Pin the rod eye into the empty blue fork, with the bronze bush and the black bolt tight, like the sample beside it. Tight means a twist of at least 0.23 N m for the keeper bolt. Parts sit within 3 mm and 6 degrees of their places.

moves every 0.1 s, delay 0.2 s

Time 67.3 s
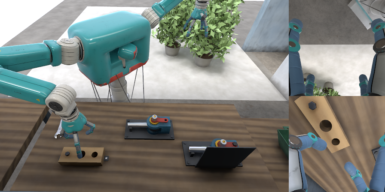C545 R432641335501600499597499524043t500471611i595500610m500528611r404500608e364569358 L575592481501600500428500430126t500573623i573500623m500427623r427500623e568553552

R478531490500508501500
R488530495500508500500
R494527498500508500500
R497521499500508500500
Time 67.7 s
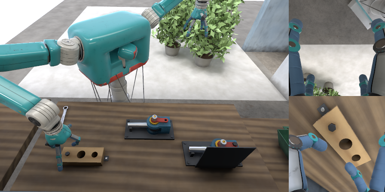C545 R420652329500600500599500513043t500472611i594500610m500528611r404500609e361570360 L575592481501600500428500430126t500573623i573500623m500427623r427500623e568553552

R499514500500508500500
R499507500
R499501500500502500500
hold
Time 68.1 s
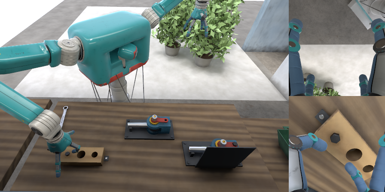C545 R419662329500600500600500500043t500472611i594500610m500528611r404500609e363572358 L575592481501600500428500430126t500573623i573500623m500427623r427500623e568553552

hold
R495504504t500505500m500496500
R491509507t500506500m500495500
R492512506t500506500m500495500
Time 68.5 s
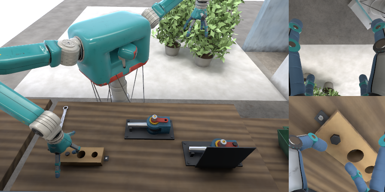C545 R418663329500600501600500499043t500472611i594500610m500528611r404500609e363572358 L575592481501600500428500430126t500573623i573500623m500427623r427500623e568553552

R497512503499500500500t500504500m500495500
R500510501t500503500m500495500
R500507500t500503500m500495500
Rt500503500m500495500
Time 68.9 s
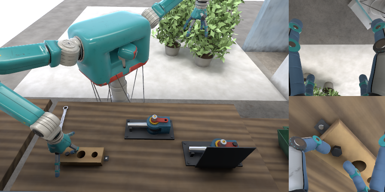C545 R416668331500600500600500499032t500478611i594500610m500523611r404500609e362573358 L575592481501600500428500430126t500573623i573500623m500427623r427500623e568553552

Rt500503500m500495500
Rt500503500m500495500
Rt500504500m500495500
Rt500504500m500495500
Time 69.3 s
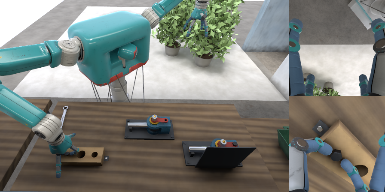C545 R416670331500600500600500499022t500482611i594500610m500517611r404500609e363573357 L575592481501600500428500430126t500573623i573500623m500427623r427500623e568553552

Rt500504500i502500498m500494500
Rt500504500m500494500
Rt500501498m500497497
Rt500503496i499500500m500494494r502500502
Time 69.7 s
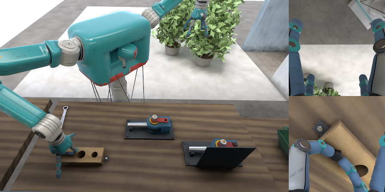C545 R416670331500600500600500499014t500486612i594500610m500513612r404500609e363573357 L575592481501600500428500430126t500573623i573500623m500427623r427500623e568553552

Rt500504496i496500503m500492493r506500505
Ri495500504m500493495r507500505
Rt500505498i496500503r506500505
R500497500i497500502r505500504
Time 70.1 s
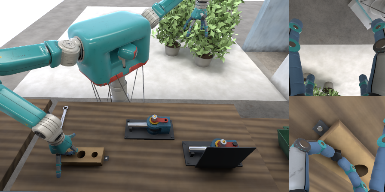C545 R416670331500600500600500499012t500486610i590500614m500512611r407500611e363573357 L575592481501600500428500430126t500573623i573500623m500427623r427500623e568553552

R500493500r506500504
R500487501
R499481501
R500475500500499500500i502500499m500493496r504500502
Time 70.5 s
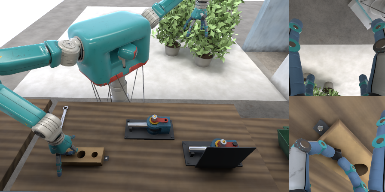C545 R416668331500600500600500499012t500486611i583500619m500512611r414500617e362573358 L575592481501600500428500430126t500573623i573500623m500427623r427500623e568553552

R502471501500497500500r505500503
R505467502500496500500
R510463504500495500500
R519464507500495500500
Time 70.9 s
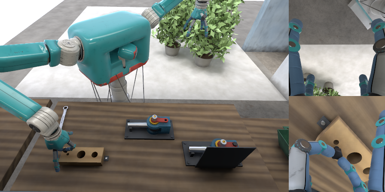C545 R416657331500600500600500502012t500486611i584500618m500511611r419500620e359570362 L575592481501600500428500430126t500573623i573500623m500427623r427500623e568553552

R530468511500495501500
R540475514500495501500
R545485515500496500500e529499476
R547493516500496500500e535498474
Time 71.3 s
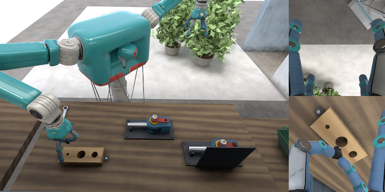C545 R425644334500600500600500508012t500486611i585500618m500511611r421500621e361569361 L574592481501600500428500430126t500573623i573500623m500427623r427500623e568553552

R548497516500495500500e540499474
R548500517501495499500
R549499516500495499500
R548499516500495500500
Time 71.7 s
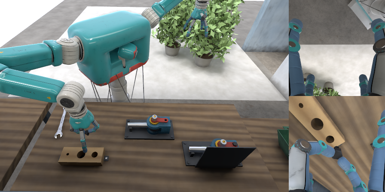C545 R448640342499600500599501516012t500486611i585500618m500511611r421500621e380569348 L575592481501600500428500430126t500573623i573500623m500427623r427500623e568553552

R548498517500495500500
R548498517500495499500e550500490
R548499516500495499500
R548499516500496500500
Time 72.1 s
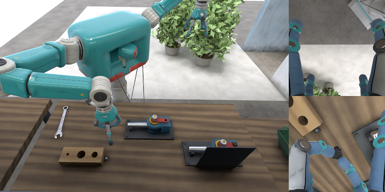C545 R467640348499600500597501523012t500486611i585500618m500511611r421500621e396570342 L575592481501600500428500430126t500573623i573500623m500427623r427500623e568553552

R548499517500496500500
R548499517500495499500
R548498516500495499500t500505496
R548498516500495500500e549503511
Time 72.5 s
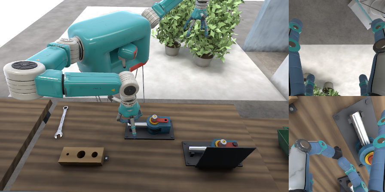C545 R491641357499600500595501530012t500486611i585500618m500511611r421500621e425572341 L575592481501600500428500430126t500573623i573500623m500427623r427500623e568553552

R547500517499495500500e549503515
R545503516499495499500e544506516
R542506515500495499500
R536510512500495499500
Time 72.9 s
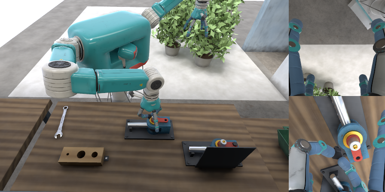C545 R512641364499600500593501538012t500486611i585500618m500512611r421500621e446574347 L575592481501600500428500430126t500573623i573500623m500427623r427500623e568553552

R527515510500495500500
R517515506500496500500
R508514503500496499500
R502510501500496499500
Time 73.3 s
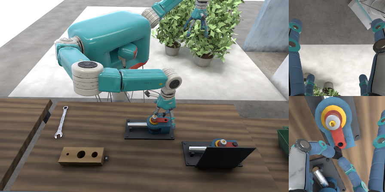C545 R526646369499600500590501544012t500486611i585500618m500512611r421500621e456578352 L575592481501600500428500430126t500573623i573500623m500427623r427500623e568553552

R500504501
hold
hold
hold
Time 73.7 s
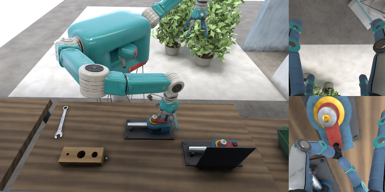C545 R528651369500600500588500548012t500486611i585500618m500512611r421500621e459582353 L575592481501600500428500430126t500573623i573500623m500427623r427500623e568553552

R499500500501500500500
R499502499503500499500
R499503499505500499500
R499503499
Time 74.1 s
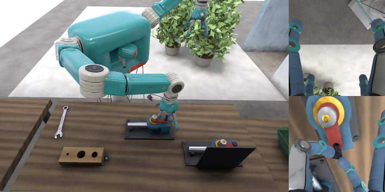C545 R528651369500600501588499548012t500486611i585500618m500512611r421500621e459582353 L575592481501600500428500430126t500573623i573500623m500427623r427500623e568553552

R500502500
R500502501
R500503501
hold
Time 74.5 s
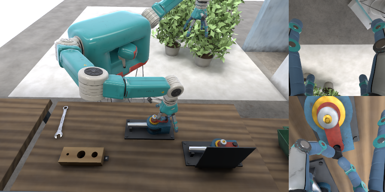C545 R528653369501600505588497548012t500486611i585500618m500512611r421500621e458584352 L575592481501600500428500430126t500573623i573500623m500427623r427500623e568553552

hold
R499499502
hold
R499498502
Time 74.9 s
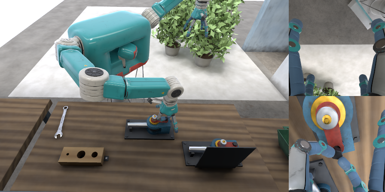C545 R528654369501600505588497548012t500486611i585500618m500512611r421500621e458585353 L575592481501600500428500430126t500573623i573500623m500427623r427500623e568553552

R500498502
hold
hold
hold
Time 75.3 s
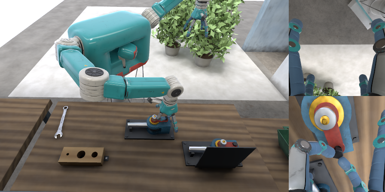C545 R528654370501600505588497548012t500487610i585500618m500512612r421500621e458585353 L575592481501600500428500430126t500573623i573500623m500427623r427500623e568553552

R499499502
R500499503501500500500
R500500502
R500500502
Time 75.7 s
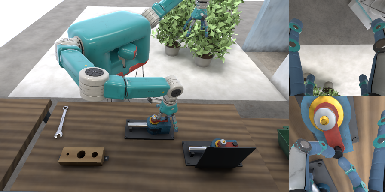C545 R528654370501600505588497548012t500487610i585500618m500512612r421500621e458585353 L575592481501600500428500430126t500573623i573500623m500427623r427500623e568553552

R500500502
hold
R500498501
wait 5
Rt500504498m500494497
R500498502t500501499m500498499
Rt500499500m500501500
Rt500498500m500503500
Rt500497500m500505500
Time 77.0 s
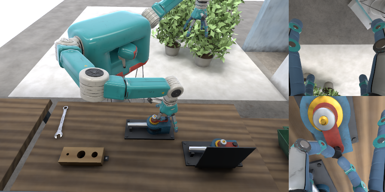C545 R528654370501600506588497548012t500486611i585500618m500511612r421500621e458585353 L575592481501600500428500430126t500573623i573500623m500427623r427500623e568553552

R499499500t500496500m500506500
Rt500493500i506500496m500510500r492500495
Rt500495500i508500494r490500494
Ri506500495r490500493
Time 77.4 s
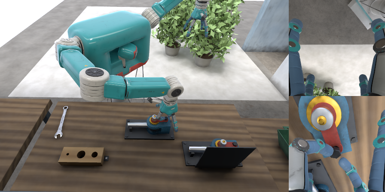C545 R528654370501600506588497548019t500482611i585500618m500515611r421500621e458585353 L575592481501600500428500430126t500573623i573500623m500427623r427500623e568553552

Rr491500494
Ri503500497r493500494
R499495501499500500500r493500494
R499491501497500500500i505500496
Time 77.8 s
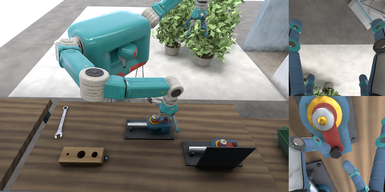C545 R528654370501600506588497548031t500478611i589500614m500522611r411500614e458585353 L575592481501600500428500430126t500573623i573500623m500427623r427500623e568553552

R499487501497500500500
R499484501497500501500
R499483501497500501500
R499486501498500500500i503500497
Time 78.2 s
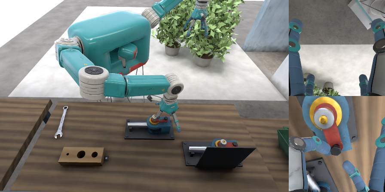C545 R528650370500600503588498548032t500477611i591500613m500523611r404500609e458582353 L575592481501600500428500430126t500573623i573500623m500427623r427500623e568553552

R499491500i503500497
hold
Ri506500495
R500499501
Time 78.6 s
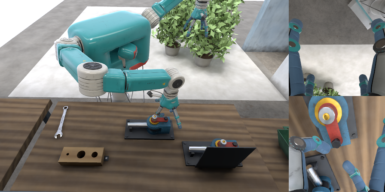C545 R528646370500600500588500548032t500477611i591500613m500523611r404500609e458579353 L575592481501600500428500430126t500573623i573500623m500427623r427500623e568553552

hold
Ri502500498
Rt500498502i499500501m500502502r501500501
Rt500488509i493500505m500512509r506500505
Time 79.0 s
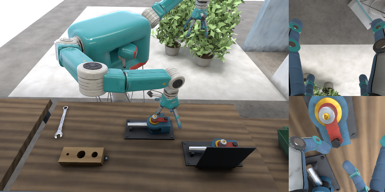C545 R528646370500600500588500548032t500477611i596500609m500523611r404500609e458580353 L575592481501600500428500430126t500573623i573500623m500427623r427500623e568553552

R499499501499500500500t500473514i485500511m500530514r514500511
Rt500458511i480500513m500541511r520500513
Rt500466504i482500510m500538503r518500510
Rt500475498i488500506m500525498
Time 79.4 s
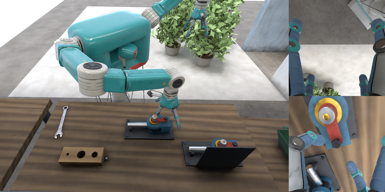C545 R528646370500600499588500548082t500452625i585500617m500548625r415500617e458579353 L575592481501600500428500430126t500573623i573500623m500427623r427500623e568553552

Rr506500502
hold
hold
R500498499501496500500t500509500i491500500m500492500r509500500
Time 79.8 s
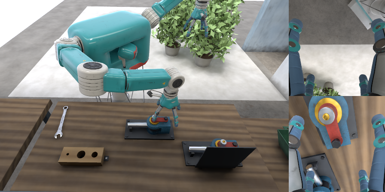C545 R528646370500600499588500548126t500428623i573500623m500573623r427500623e458579353 L575592481501600500428500430126t500573623i573500623m500427623r427500623e568553552

R500498498501491500500t500512500i488500500m500488500r513500500
R500499499500485500500t500511500i489500500r512500500
R500499500500481500500t500508499i490500499m500490499r511500500
R500499501500480500500t500506500i489500500m500490500r512500500
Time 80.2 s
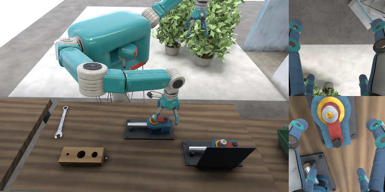C545 R528646370500600500581500559110t500438624i562500624m500562624r439500623e458580353 L575592481501600500428500430126t500573623i573500623m500427623r427500623e568553552

R499499501500480500500t500505500i489500500m500489500r512500500
R499499501500479500500t500506500i488500500m500489500r512500500e499498500
R499498500500479500500t500507500i489500500m500489500r512500500
R500498500500480500500t500508500i488500500m500489500r512500500
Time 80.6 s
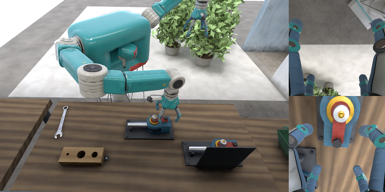C545 R528646370500600501558500581092t500445623i550500623m500551623r452500623e458581353 L575592481501600500428500430126t500573623i573500623m500427623r427500623e568553552

R500499501500480500500t500508500i488500500m500488500r512500500
R499499501500480500500t500508500i488500500m500488500r512500500
R499499501500480499500t500508500i488500500m500488500r512500500
R499499500500479499500t500511500i487500500m500487500r513500500
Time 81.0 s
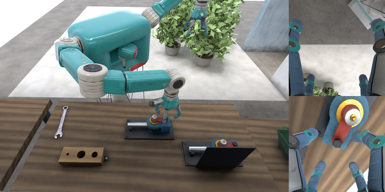C545 R528646370500600500531500595069t500455623i536500623m500538624r465500623e458581353 L575592481501600500428500430126t500573623i573500623m500427623r427500623e568553552

R500499500500479500500t500512500i487500500m500487500r512500500
R500499500500480500500t500512500i492500500m500488500r506500500
R500499501499480500500t500513500i494500500m500494500r505500500e501499501
R499498501499480500500t500513500i496500500m500495500
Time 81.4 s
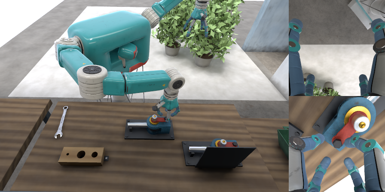C545 R528646370500600501504499600045t500466624i524500624m500525624r477500624e458582353 L575592481501600500428500430126t500573623i573500623m500427623r427500623e568553552

R499498501500479500500t500507497i488500495m500489495r512500495
R499499500500479500500t500503499i498500499m500498499r501500499
R499499500500480500500t500502500r499500500
R500499501500480500500i504500502m500504502
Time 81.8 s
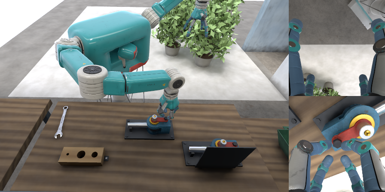C545 R528646370500600500472500596023t500479622i516500622m500516622r484500622e458583353 L575592481501600500428500430126t500573623i573500623m500427623r427500623e568553552

R500499501500480500500
R499498501500480500500e499497500
R499498500500480500500
R500498500500479500500
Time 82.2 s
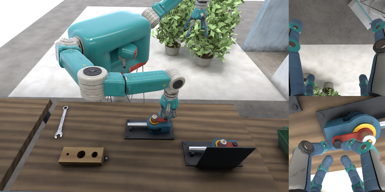C545 R528646370500600500441500581024t500481623i519500623m500519623r481500623e458583353 L575592481501600500428500430126t500573623i573500623m500427623r427500623e568553552

R500500501500479500500
R499499501500480500500
R499499501500480500500
R499499500500480500500
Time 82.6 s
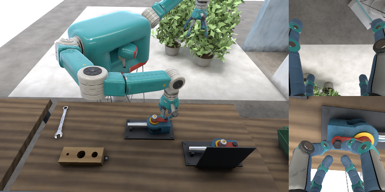C545 R528646370500600500421500562024t500481623i519500623m500519623r481500623e458583353 L575592481501600500428500430126t500573623i573500623m500427623r427500623e568553552

R500499500500480500500
R500499500500484499500
R499499501500488499500
R499502501500494500500
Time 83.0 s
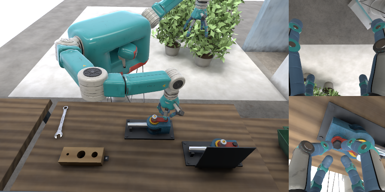C545 R528646370500600500407500536024t500481623i519500623m500519623r481500623e458585353 L575592481501600500428500430126t500573623i573500623m500427623r427500623e568553552

R499506501
R500509501
R500509500e502501501
R499508500e502500501
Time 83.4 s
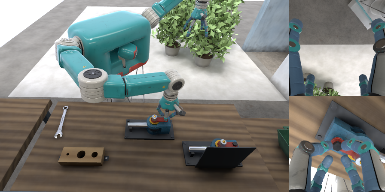C545 R528649370500600501404500528024t500481623i519500623m500519623r481500623e458586352 L575592481501600500428500430126t500573623i573500623m500427623r427500623e568553552

R499505501e500502500
R499504501e501505500
R499502500
hold
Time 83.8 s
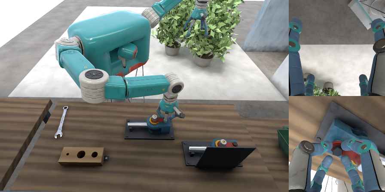C545 R528652370500600501404500529024t500481623i519500623m500519623r481500623e458587353 L575592481501600500428500430126t500573623i573500623m500427623r427500623e568553552

hold
hold
R499499501500498500500t500505500i495500500m500495500r504500500
R499500501500496500500
R499500501500499500500t500505500i495500500m500495500r504500500
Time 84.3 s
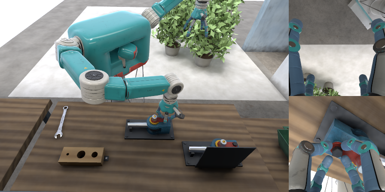C545 R528653370500600501404500528024t500481623i519500623m500519623r481500623e458588352 L575592481501600500428500430126t500573623i573500623m500427623r427500623e568553552

R499499501500503500500t500504500i496500500m500496500r505500500
R499499501500504500500t500502499i496500498m500496498r503500499
R499500500500505500500t500505497i491500495m500491495r507500496
R499500500500510500500t500508495i487500493m500487493r511500494
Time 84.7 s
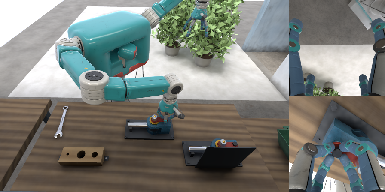C545 R528653370500600501404500528016t500486623i515500624m500515624r485500623e458588352 L575592481501600500428500430126t500573623i573500623m500427623r427500623e568553552

R500500501499518500500m500488494
R500499501499533500500
R499499501500547500500e499496500
R499499501501552500500
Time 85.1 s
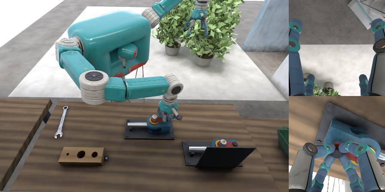C545 R528653370500600500413500549013t500487622i513500623m500513623r487500622e458588353 L575592481501600500428500430126t500573623i573500623m500427623r427500623e568553552

R500499501500553500500
R500499501500554500500
R500499501500554500500t500508496i487500493m500488493e500496500
R500499501500554500500t500509495i486500492m500486492r512500493
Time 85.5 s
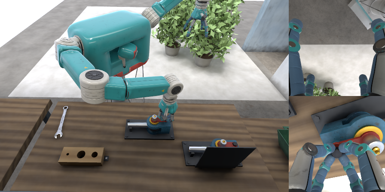C545 R528653370500600500473500596013t500487622i513500623m500513623r487500622e458587353 L575592481501600500428500430126t500573623i573500623m500427623r427500623e568553552

R500498501500553500500t500510494i484500491m500485491r514500492
R500498501500553500500t500511494i483500491m500484491
R500498501500554500500e500495501
R500498501500554500500t500507497i489500494m500489495r509500496
